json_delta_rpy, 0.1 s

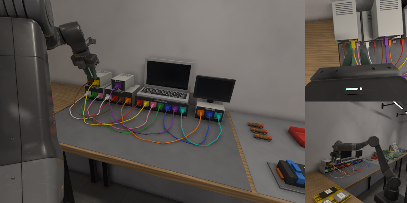R 558 443 159, 42 12 -90, 28 -96 0, 24. Base. Camera 27 -227 392, 79 46 -40, 53 -85 6

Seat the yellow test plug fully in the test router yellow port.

{"arm": {"position": {"x": 6.1, "y": 4.2, "z": -8.2}, "rotation": {"roll": 0.0, "pitch": 0.2, "yaw": -0.1}}}
